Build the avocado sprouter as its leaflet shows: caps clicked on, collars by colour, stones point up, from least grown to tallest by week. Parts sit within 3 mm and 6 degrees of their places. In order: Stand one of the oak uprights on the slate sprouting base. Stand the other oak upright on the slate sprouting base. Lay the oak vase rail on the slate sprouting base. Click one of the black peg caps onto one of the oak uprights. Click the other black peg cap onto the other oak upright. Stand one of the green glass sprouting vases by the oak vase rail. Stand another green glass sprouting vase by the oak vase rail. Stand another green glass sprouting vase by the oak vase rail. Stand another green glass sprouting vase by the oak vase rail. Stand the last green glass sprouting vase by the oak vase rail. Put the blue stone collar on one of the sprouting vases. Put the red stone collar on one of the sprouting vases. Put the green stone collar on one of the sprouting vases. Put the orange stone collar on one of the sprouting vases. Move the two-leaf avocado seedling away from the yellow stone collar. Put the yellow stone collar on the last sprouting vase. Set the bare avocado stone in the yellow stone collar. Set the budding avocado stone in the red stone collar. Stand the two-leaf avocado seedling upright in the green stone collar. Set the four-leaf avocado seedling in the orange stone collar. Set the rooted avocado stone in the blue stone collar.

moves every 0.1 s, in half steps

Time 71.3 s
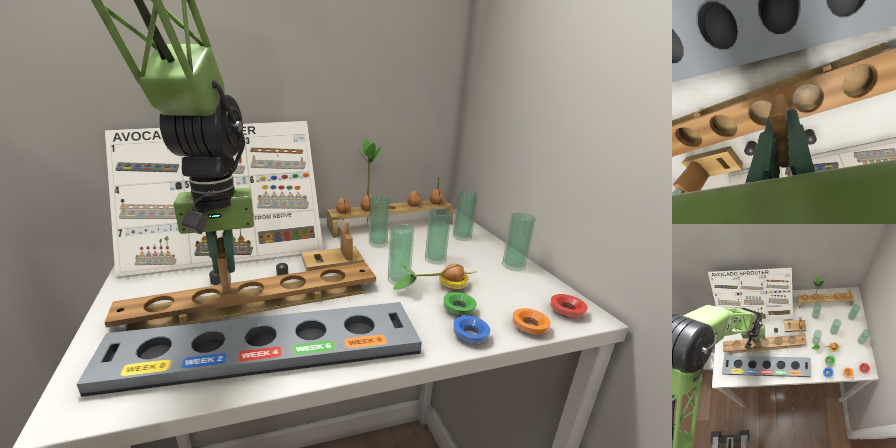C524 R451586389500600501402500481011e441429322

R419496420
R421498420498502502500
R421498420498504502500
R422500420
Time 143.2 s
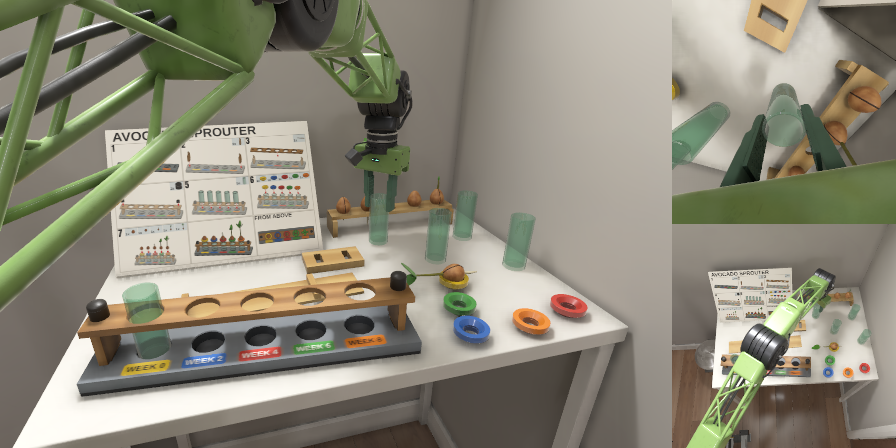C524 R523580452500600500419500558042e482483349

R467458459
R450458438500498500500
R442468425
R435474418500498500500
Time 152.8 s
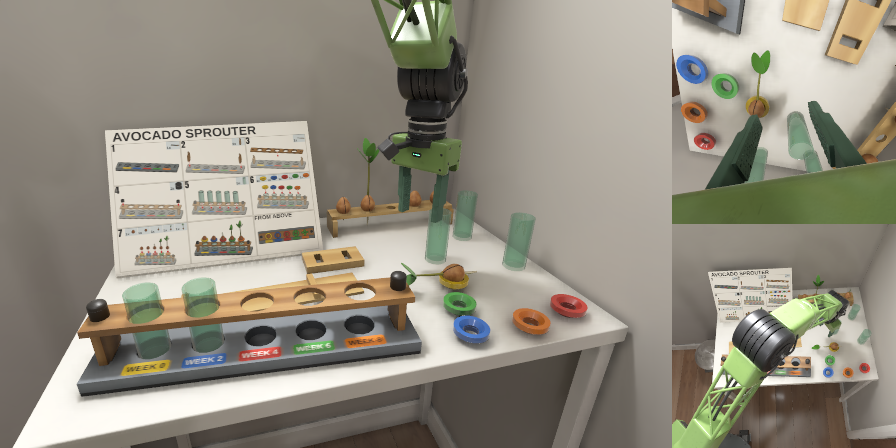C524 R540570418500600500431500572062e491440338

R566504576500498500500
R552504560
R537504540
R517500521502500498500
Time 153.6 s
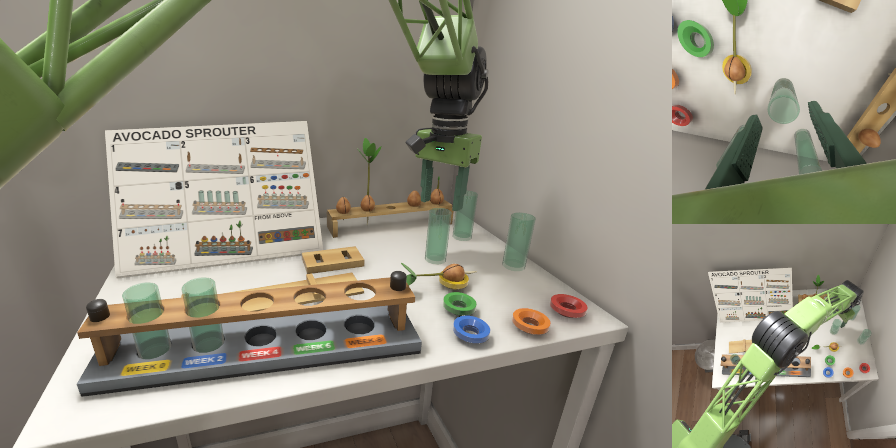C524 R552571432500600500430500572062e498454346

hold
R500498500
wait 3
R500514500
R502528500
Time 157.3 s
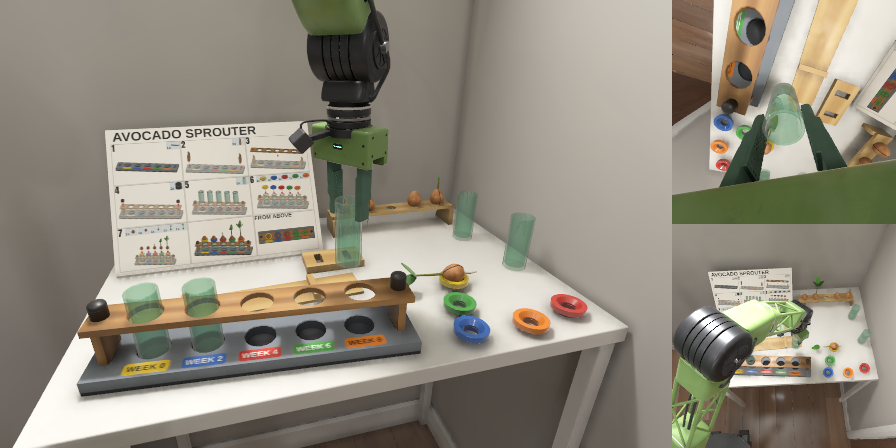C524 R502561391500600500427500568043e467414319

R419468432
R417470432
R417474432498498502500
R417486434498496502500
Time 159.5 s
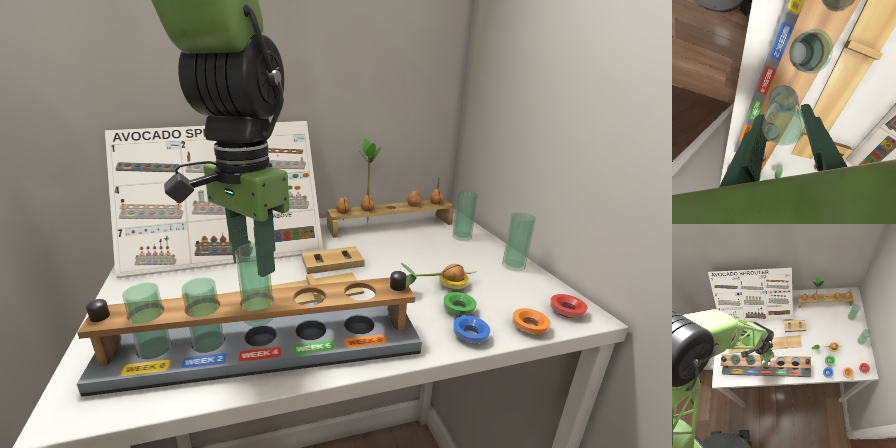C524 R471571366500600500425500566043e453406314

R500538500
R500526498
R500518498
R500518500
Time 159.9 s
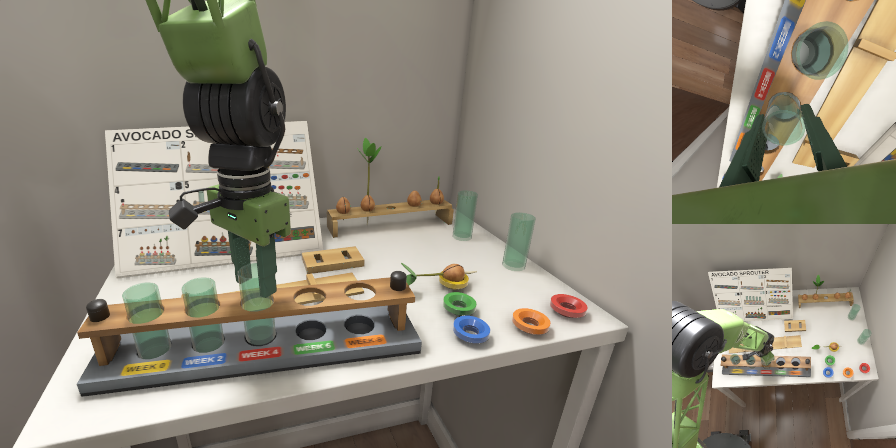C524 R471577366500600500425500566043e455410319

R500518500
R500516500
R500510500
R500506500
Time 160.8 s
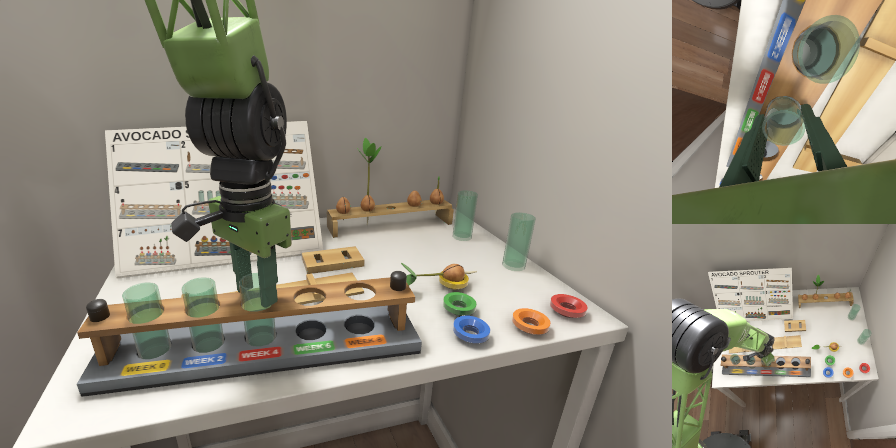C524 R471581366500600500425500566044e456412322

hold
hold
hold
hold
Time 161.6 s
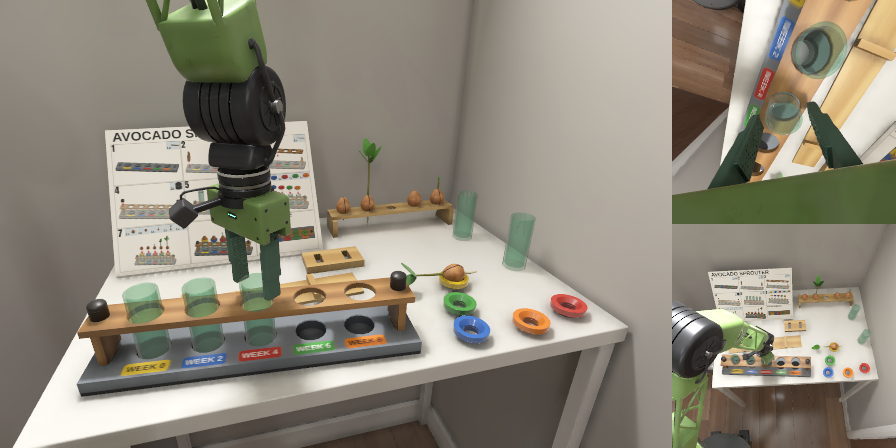C524 R471576366500600500425500566058e455409318

R525464524
R550468546
R568480562
R573490569500502500500
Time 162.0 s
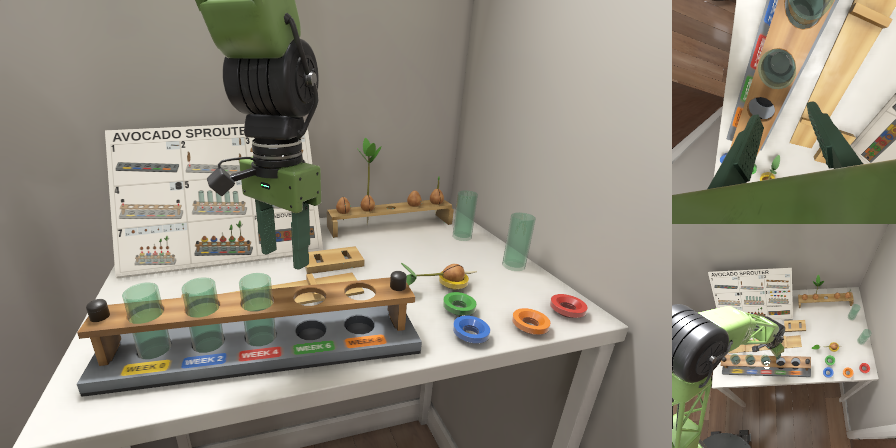C524 R483570376500600500425500566058e458409317

R577498570
R579502572500502500500
R579502572
R579504572500502498500
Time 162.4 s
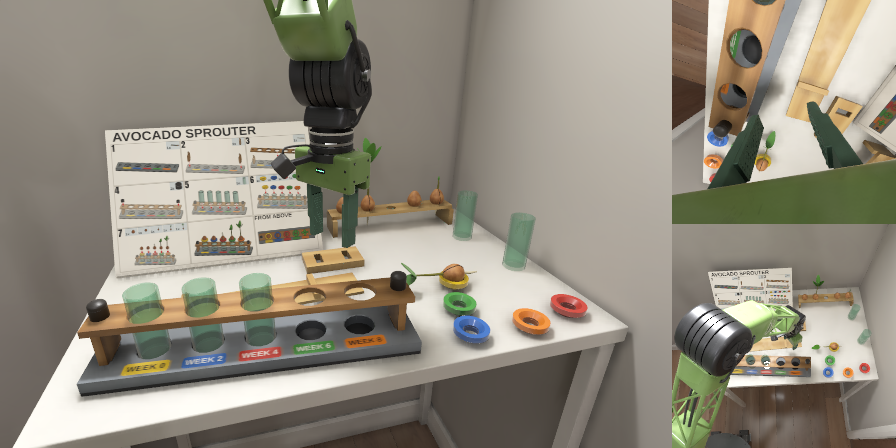C524 R498570390499600499426500567058e467417324

R577504570
R577502572502502500503
R577502572502502500500
R579502570
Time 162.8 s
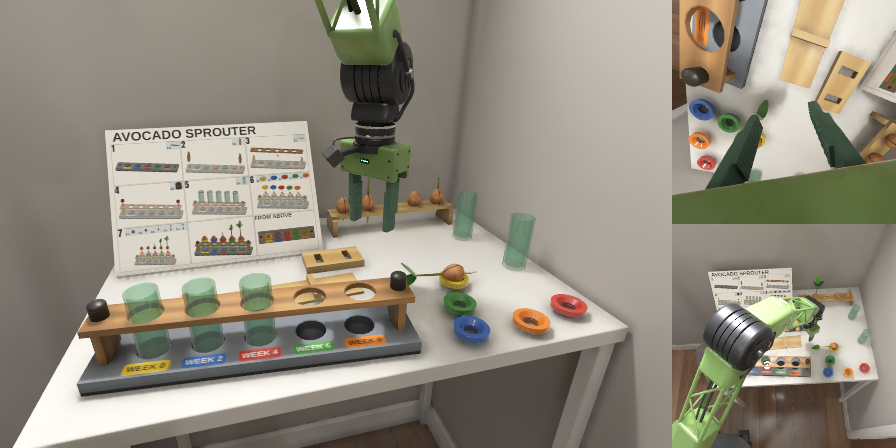C524 R517570407499600499427500568061e477427332

R577502572500502498500
R579502572500504498500
R579504572
R577504572502502498500
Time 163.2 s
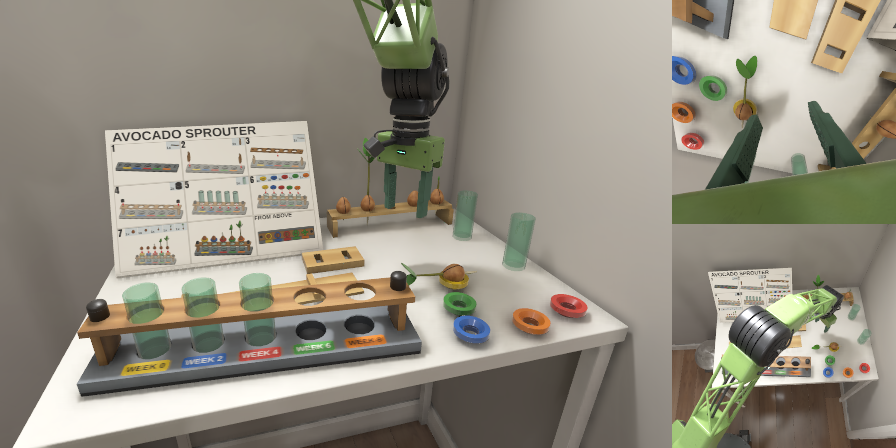C524 R534570423500600499428500570061e486439340

R577502572
R577502572502502500500
R579504572
R579504572500502498500
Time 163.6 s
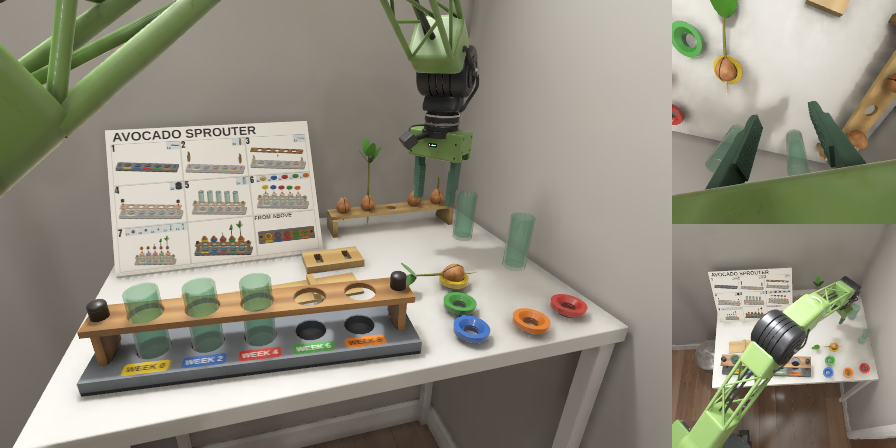C524 R551571438499600500429500570061e496456348

R577502572500502498500
R575504571502502498500
R570504564
R561502557
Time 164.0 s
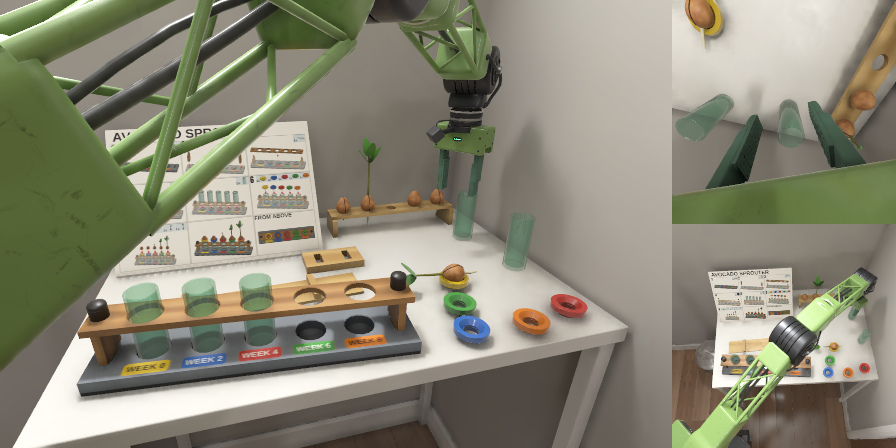C524 R567571453500600500430500571061e505478357

R552502548
R539504538
R525502524
R510502512500502500500
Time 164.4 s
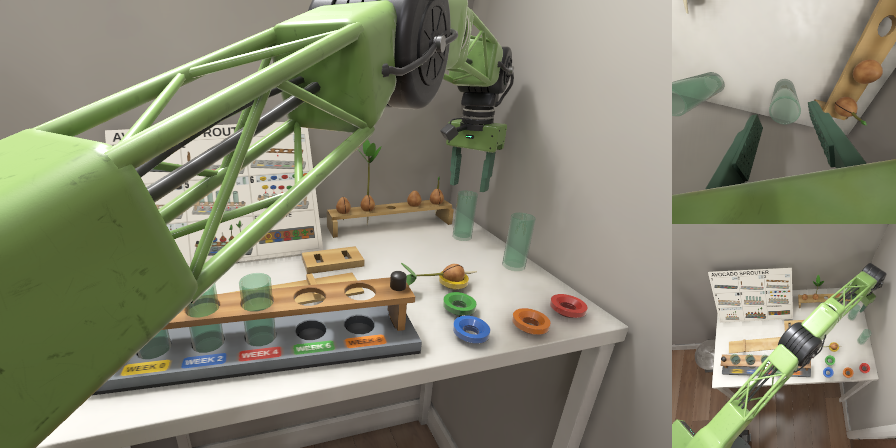C524 R574571459500600500430500571061e511498363

hold
R500500502
hold
hold
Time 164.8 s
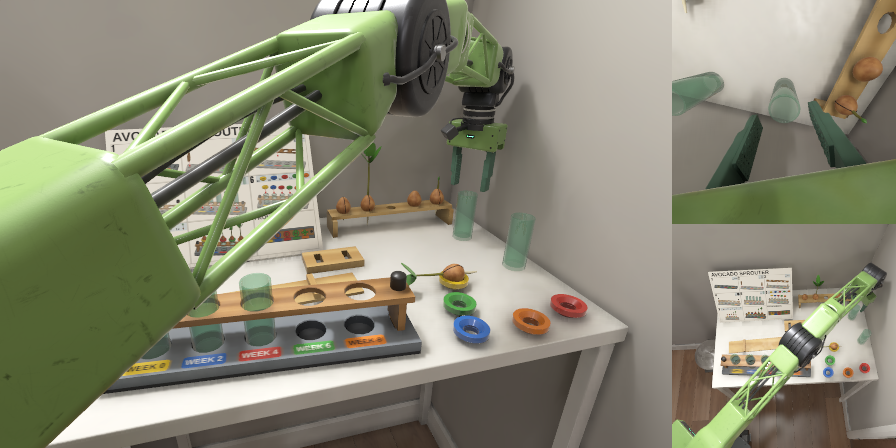C524 R575571460500600500430500572061e512500363

hold
hold
R500514500
R500528500
R500542500
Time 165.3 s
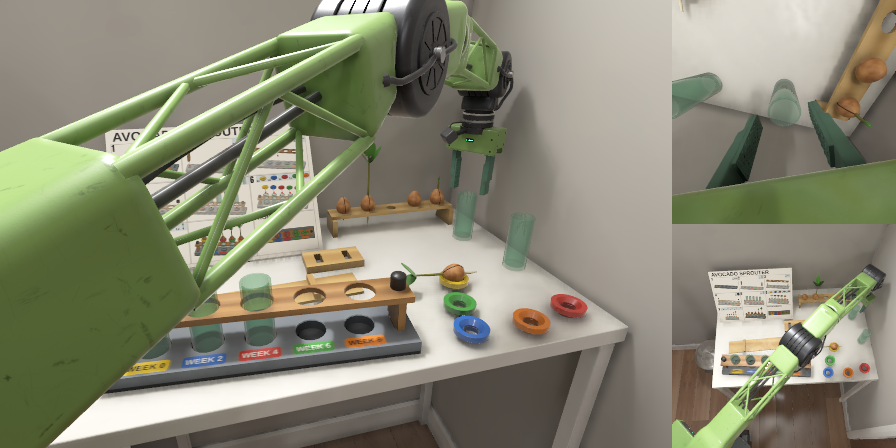C524 R575574460500600500430500572061e512501363

R500546500
R500538500
R500524500
R500508500
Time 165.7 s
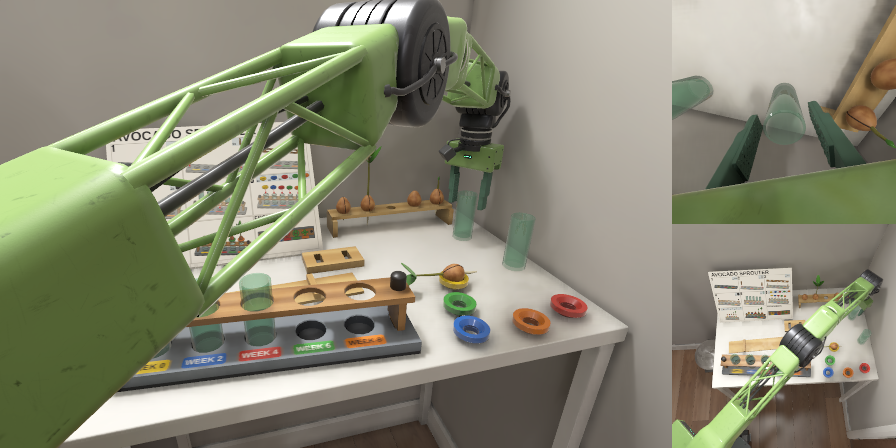C524 R575582460500600500430500572061e512503364

hold
R500500500500498500470
hold
hold
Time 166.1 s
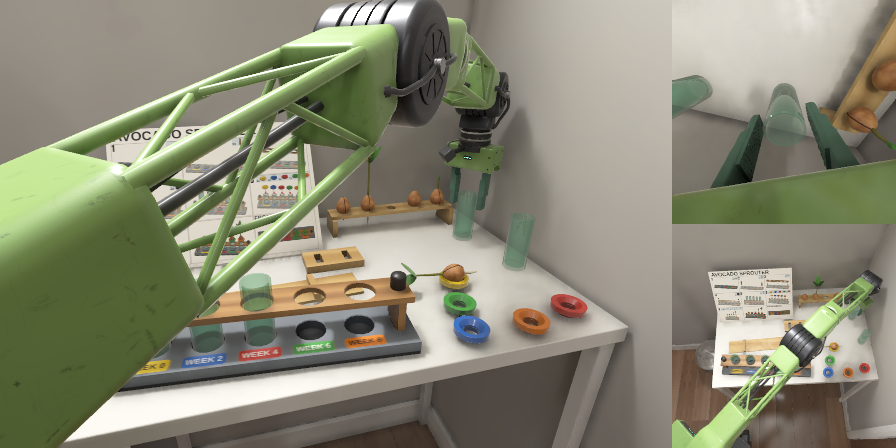C524 R575583460500600500430500571049e512503364

hold
hold
hold
hold
hold
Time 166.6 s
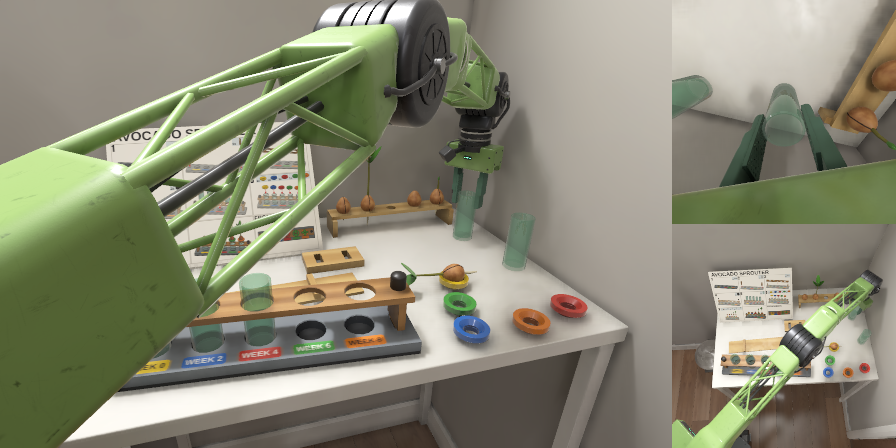C524 R575583460500600500430500571043e512503364

R500488502
R498476500
R488458486
R476446472500502500500
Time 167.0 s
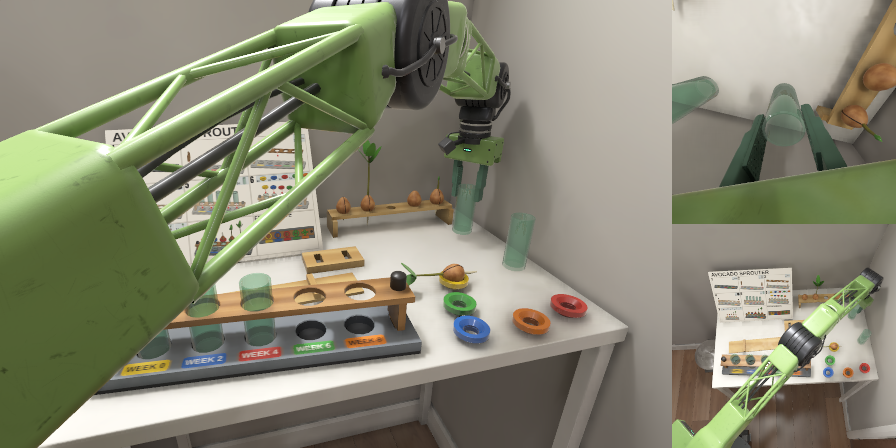C524 R573576458500600500430500571043e511498363

R460448458
R449464446
R441474435500502500500
R434476428
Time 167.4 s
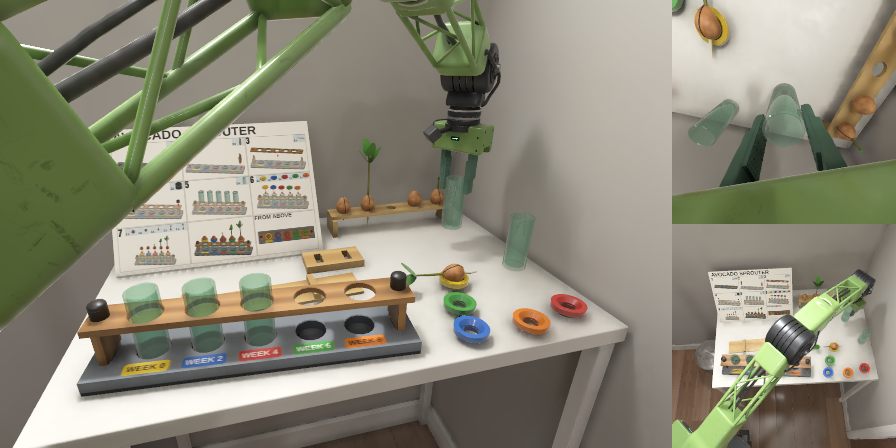C524 R561569446500600501431500572043e504471354

R428480423
R428482421498502502500
R428482421498504502500
R428484423
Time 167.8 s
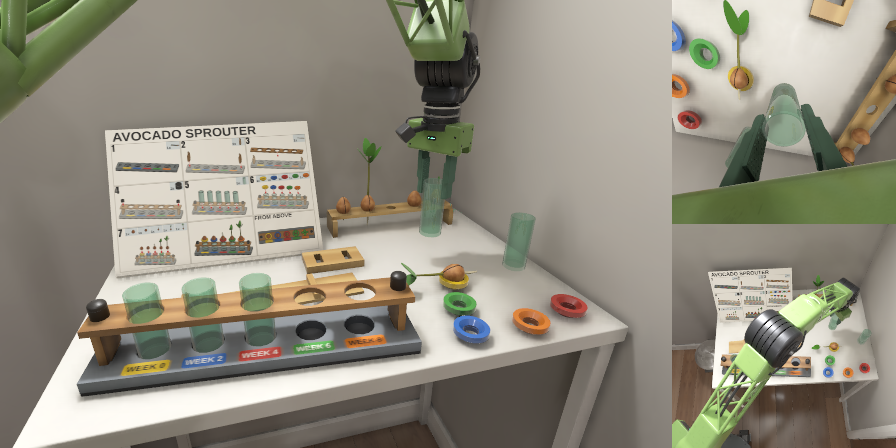C524 R545566429500600500432500574043e494448343

R428484423500502500500
R428484421
R428482421498502502500
R428482423498504502500
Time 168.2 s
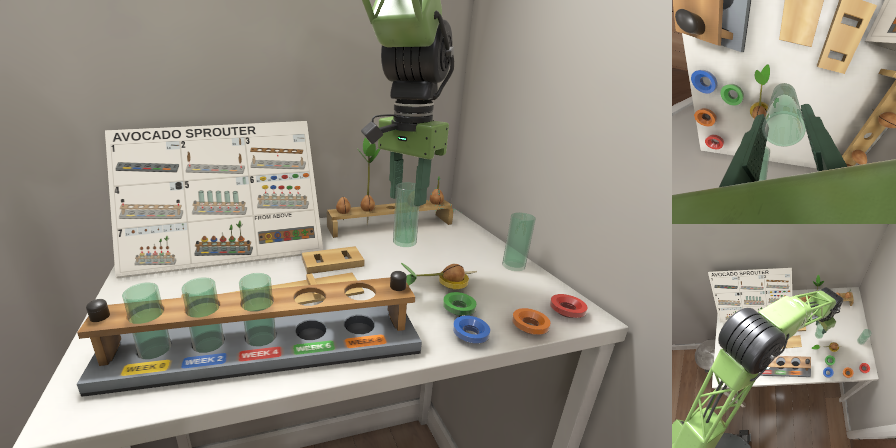C524 R530562412500600500433500575043e484431333

R428484423
R428484421
R428484423500502502500
R428484423498504502500
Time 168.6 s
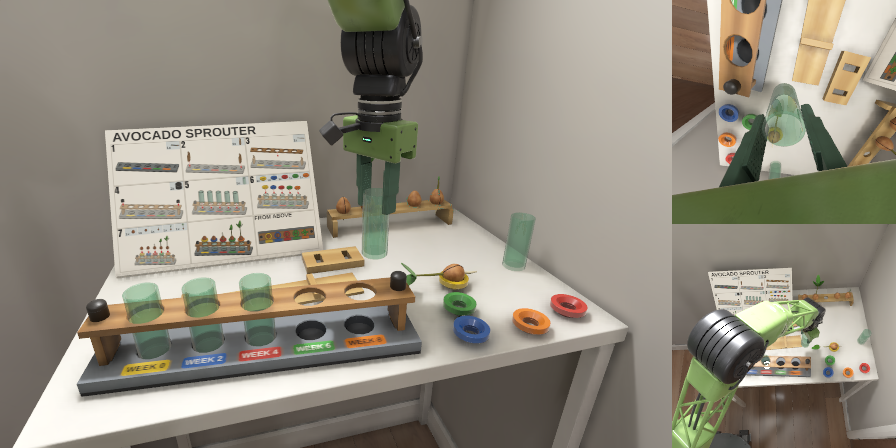C524 R514559395500600501435500576043e475418322

R428484423498504500500
R428486423
R428488423
R430492425500502502500
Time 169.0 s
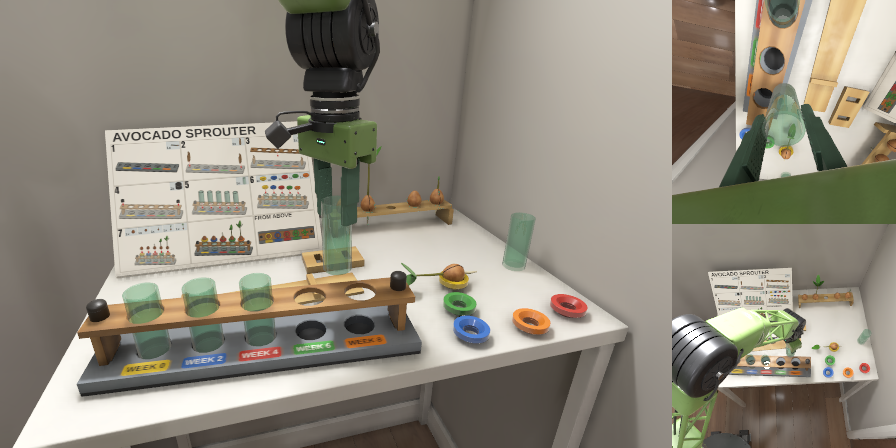C524 R498557378501600500436500577043e465407311

R441502435
R458516454
R477518477
R491510491
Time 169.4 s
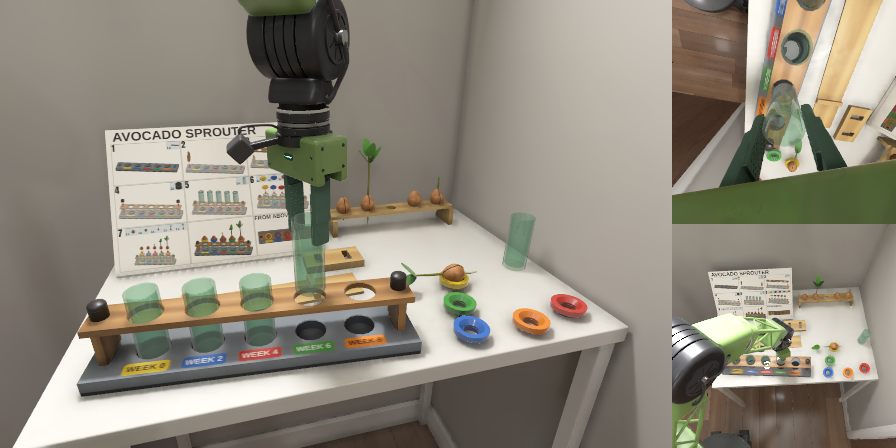C524 R490559369500600500437500577043e460403306

hold
hold
hold
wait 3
R500508500498500500500
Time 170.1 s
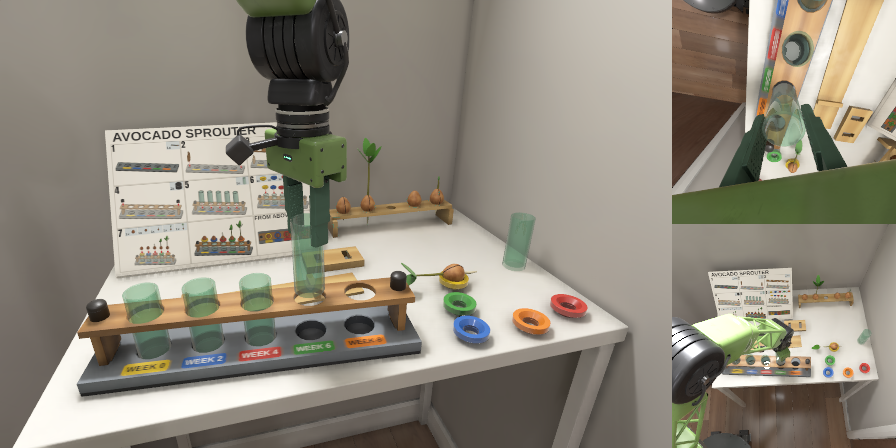C524 R490560369500600500437500577043e460404306

R498514500
R500518500
R500518500
R500528500
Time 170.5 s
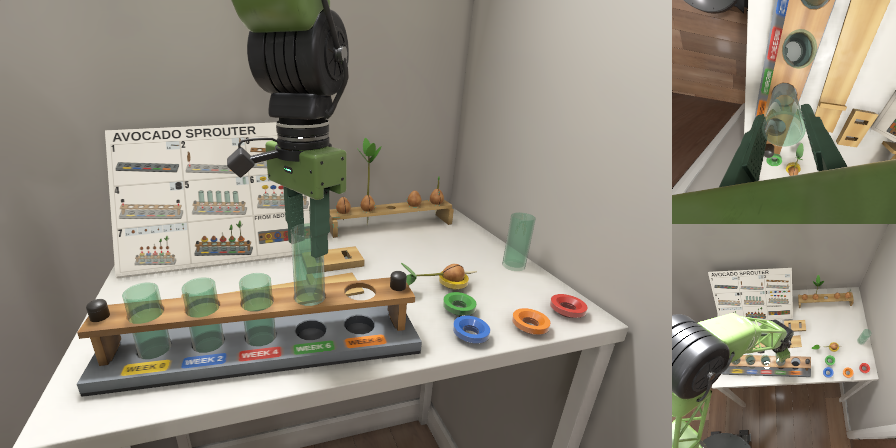C524 R490564369500600499437500577043e461405309

R500542500
R500552500
R500552500
R500538500
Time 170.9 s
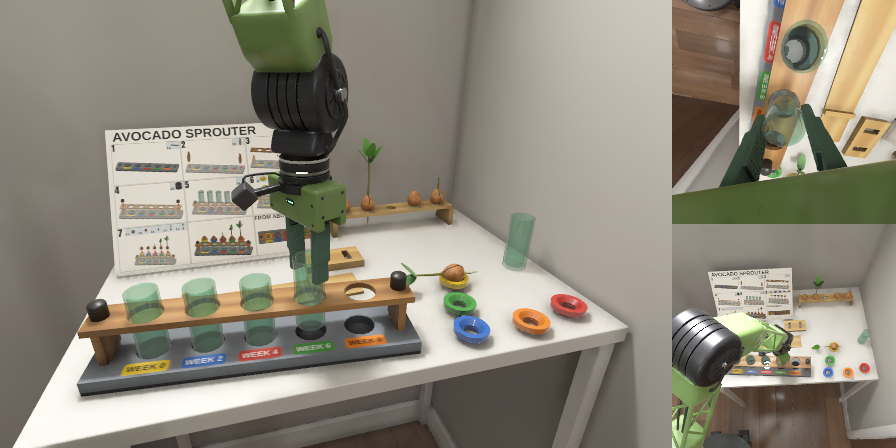C524 R490575369500600499437500577043e465411316

R500526500
R500518500
R500518500
R500518500
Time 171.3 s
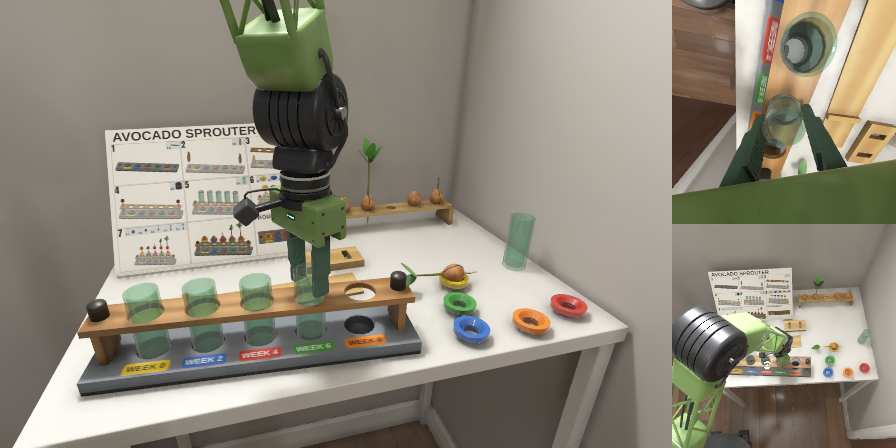C524 R490579369500600499437500577043e466414320

R500516500
R500510500
R500504500
R500504500
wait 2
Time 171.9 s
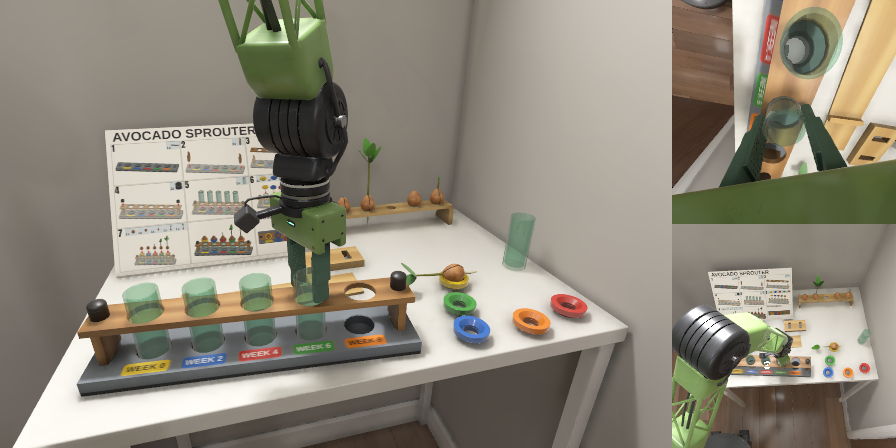C524 R490581369500600499437500577043e467415322

R500504500500500500515
hold
hold
hold
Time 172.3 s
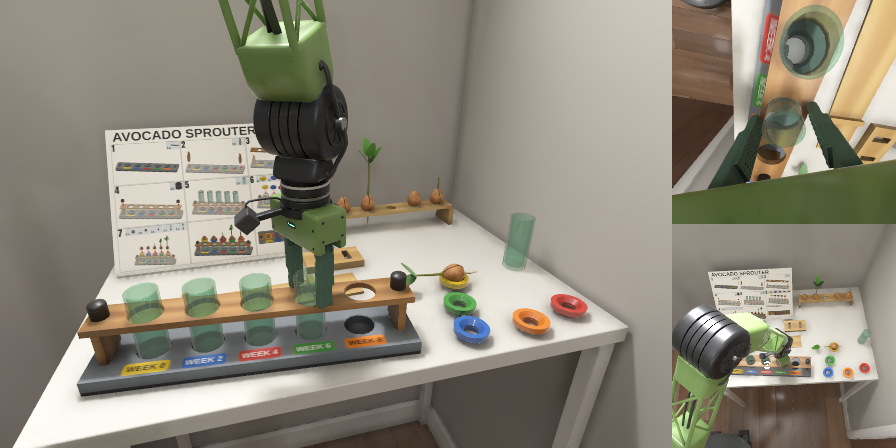C524 R490582369500600499437500577058e467415322

hold
hold
R500488500
R500474500
R500464500
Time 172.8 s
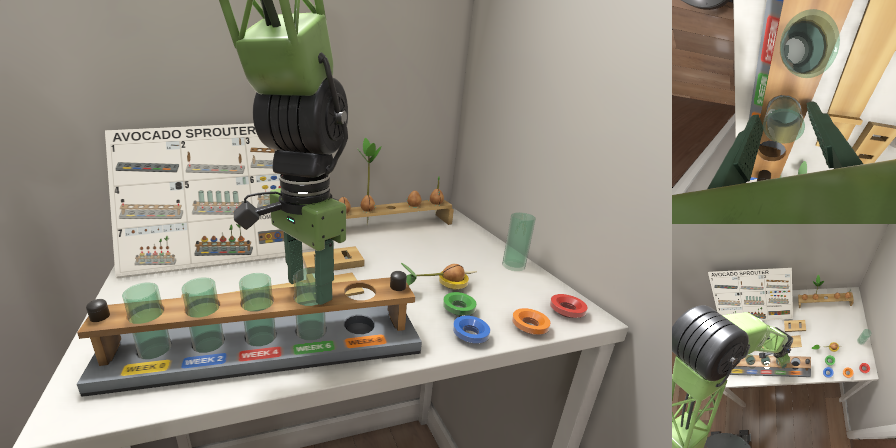C524 R490579369500600499437500577058e466414320

R506460503
R534462519
R565466538500502500500
R588480549500506498500
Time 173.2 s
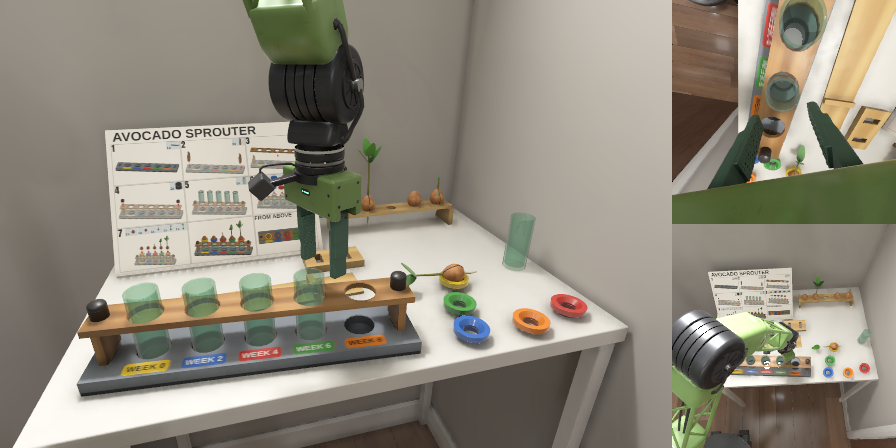C524 R497571373500600499437500578058e468411316

R595492554503508496500
R599500557503508496500
R601504557503510496500
R601504557503510496500
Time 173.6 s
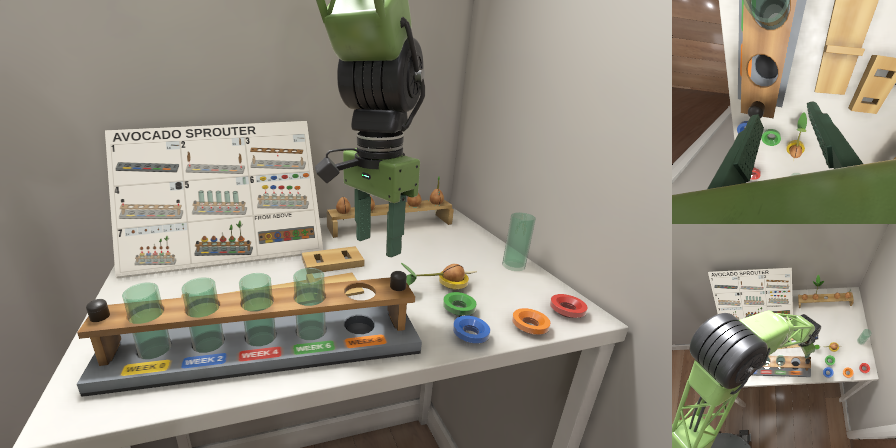C524 R518570385502600501442501582058e479419320

R601502557505508497503
R601504557505508497500
R599502555503510496500
R601504557503510496500
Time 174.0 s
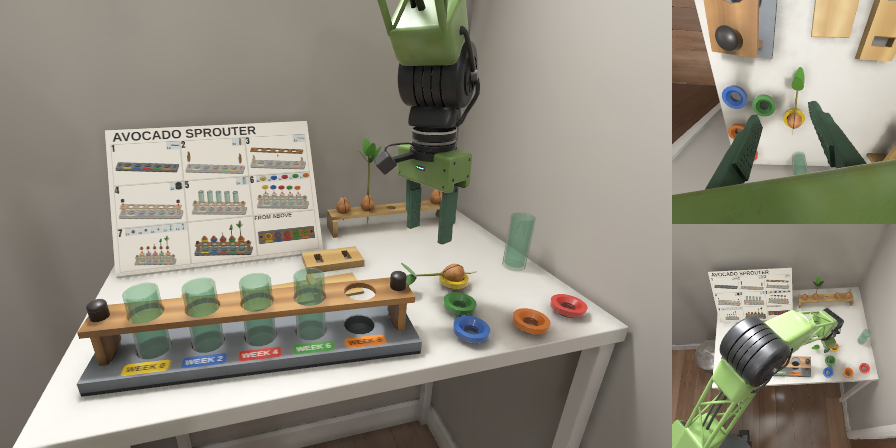C524 R540570397504600502448500585061e490428325

R601504557503508494500
R601504557503508494500
R599502557503508494500
R601502557503508496500
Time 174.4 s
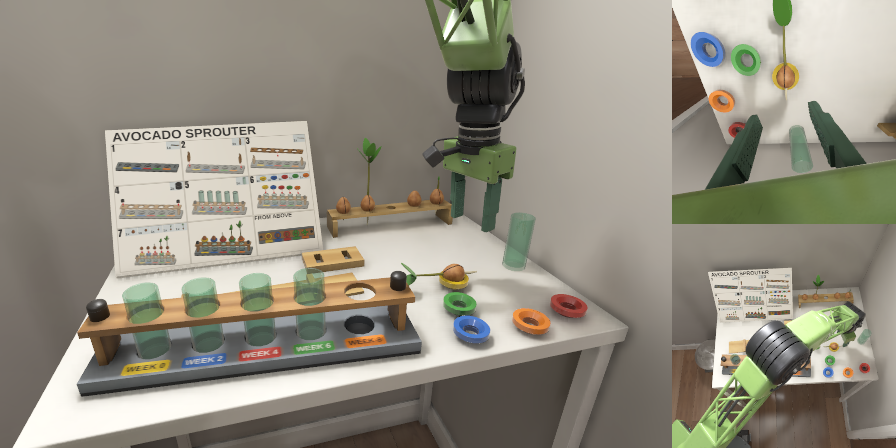C524 R562571409507600503454500589061e501441331

R599502557503508496500
R597504554503508496500
R592504551503506496500
R571504540
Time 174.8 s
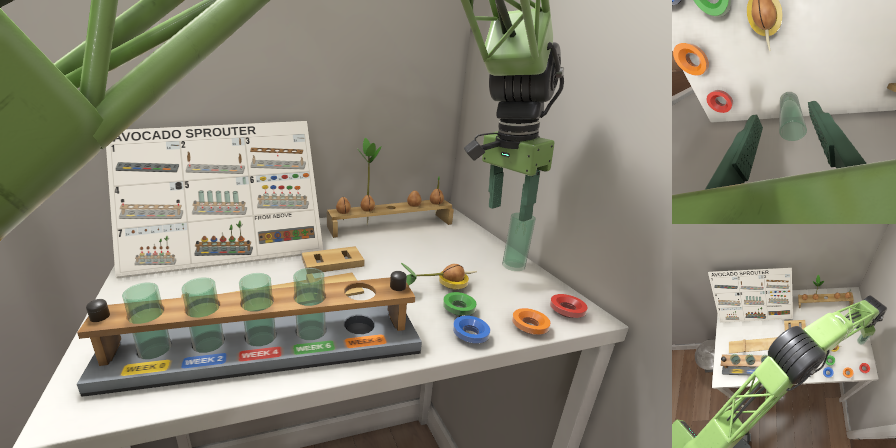C524 R583571421509600504458500591061e513457338

R549504527
R526500516
hold
hold
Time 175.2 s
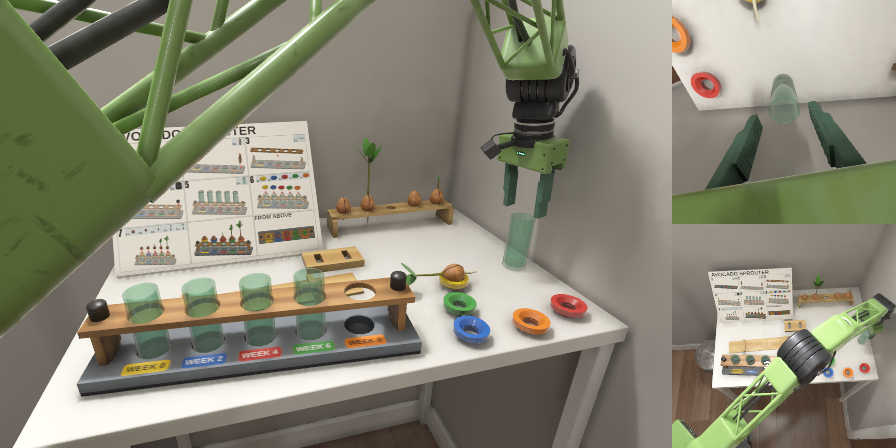C524 R590572425509600504459500591061e517464340

hold
hold
hold
hold
R502512500
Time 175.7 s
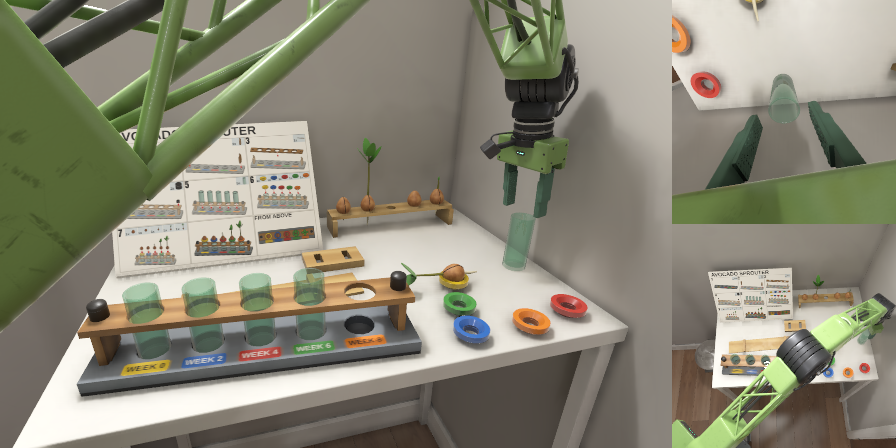C524 R590571425509599504459500591061e516463340

R504528501
R506542503
R504546503
R502538500
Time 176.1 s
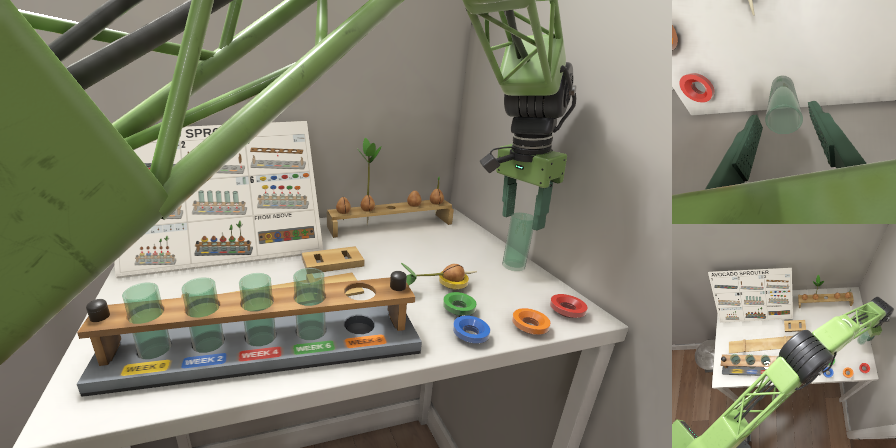C524 R591579425509599504459500591061e518468341

R502524500
R502510500
hold
hold
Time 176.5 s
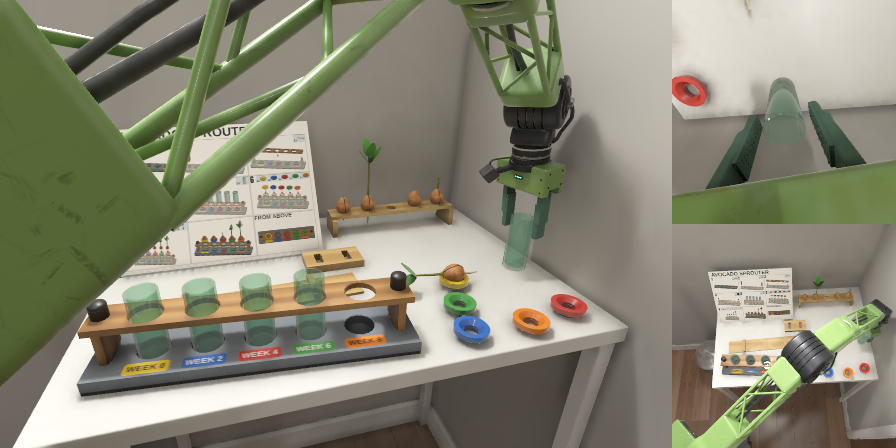C524 R591582425509599504459500591061e519470342

R498498500500500500470
hold
R500500500
hold
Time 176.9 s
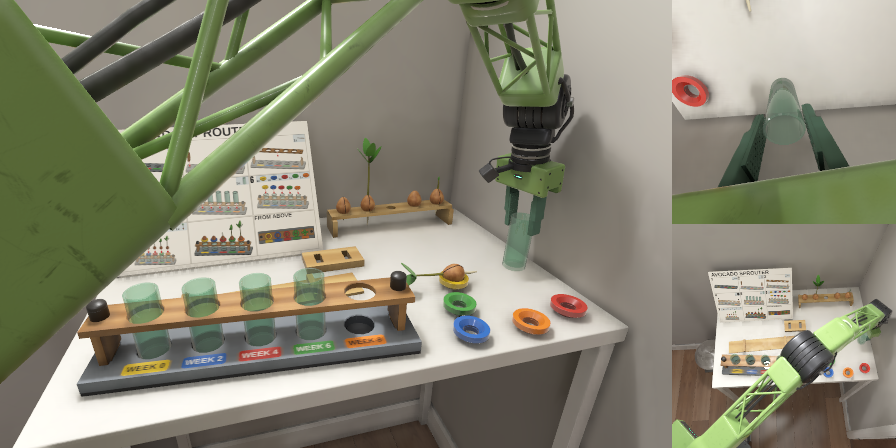C524 R591582425509599504459500591043e519469342

hold
hold
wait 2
R500490500
R496478497
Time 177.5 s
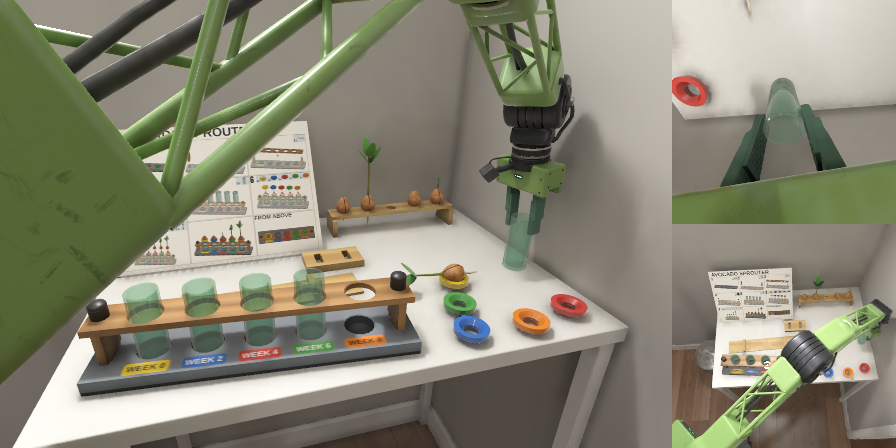C524 R591582425509599504459500591042e519469342

R474468484
R450462469
R428458453
R417458446500498500500
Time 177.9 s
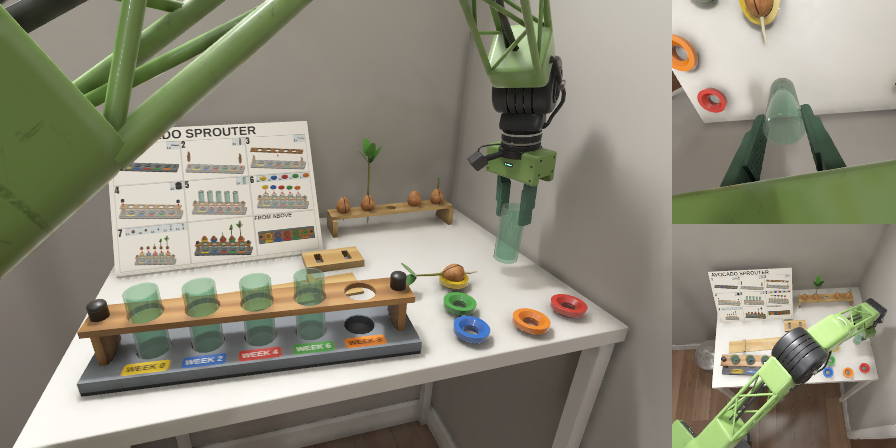C524 R582574419510599505459500591042e512456337

R413460443
R413458443500496502500
R413460443
R411458443498498502500
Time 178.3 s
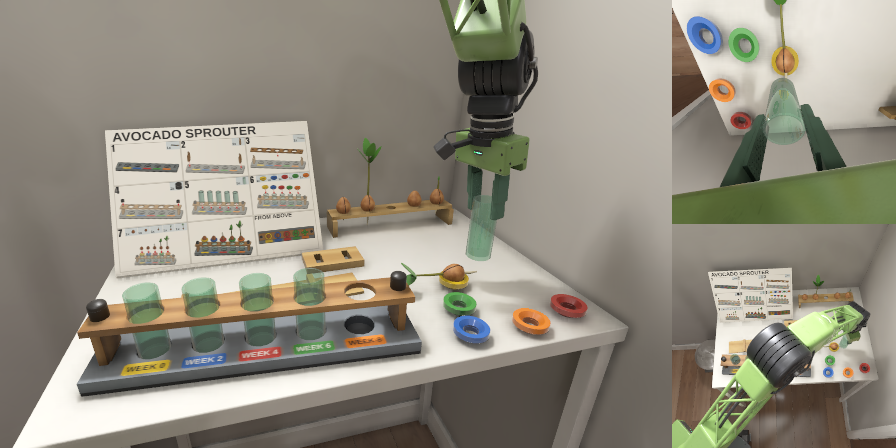C524 R563566407510599505456499590042e500436328

R411460443498498500500
R413460443498496500500
R413458443
R413458445500498502500
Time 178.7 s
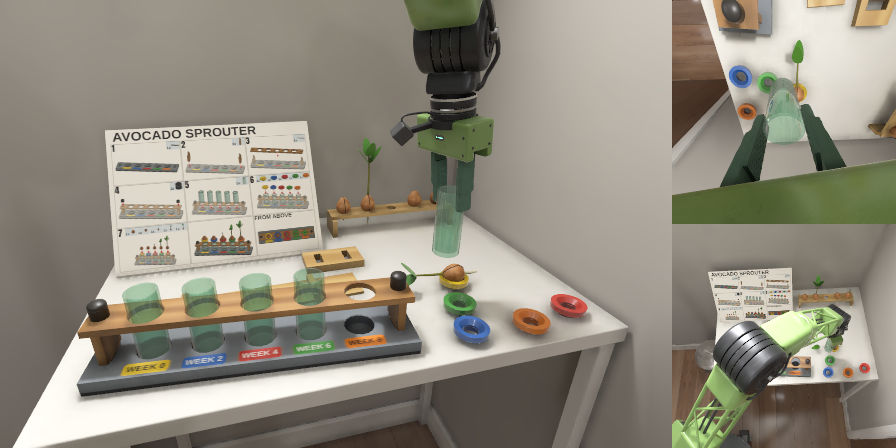C524 R543557394510599505455500589042e486421318

R411460445500496502500
R413460443
R413466443498498502500
R411476443498498502500
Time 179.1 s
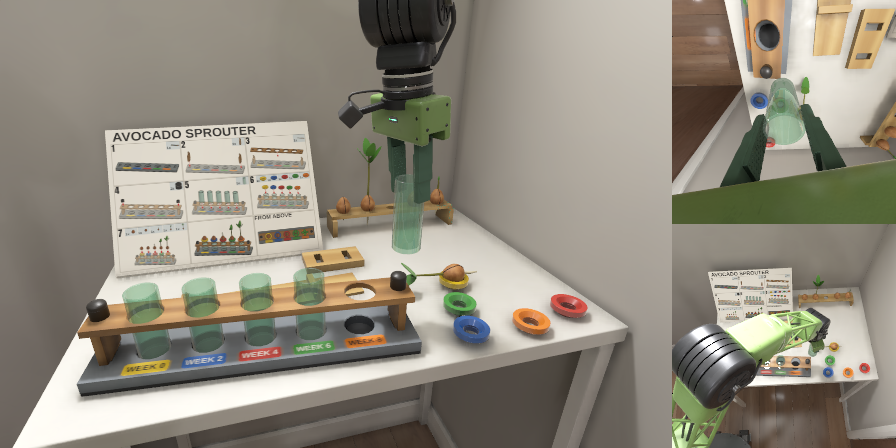C524 R524549382510599505453500588042e473408307

R417506448
R430536454500498500500
R457554474
R481550489
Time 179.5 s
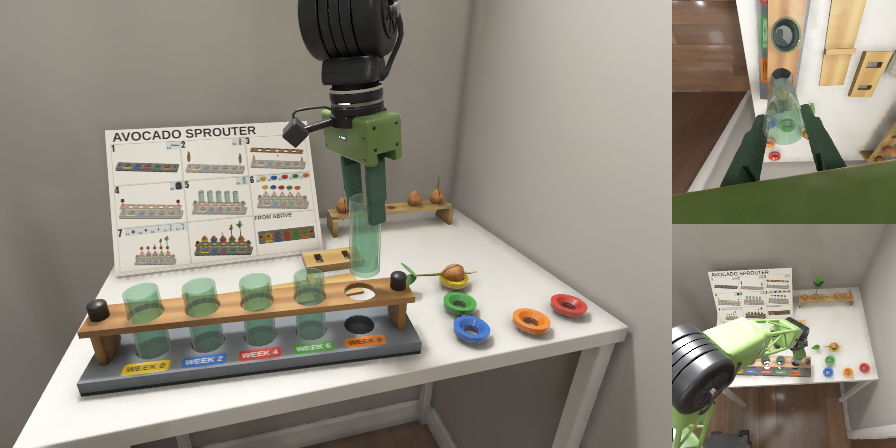C524 R509555373510599505451500587042e466404304

R494532497
R498512500
hold
hold
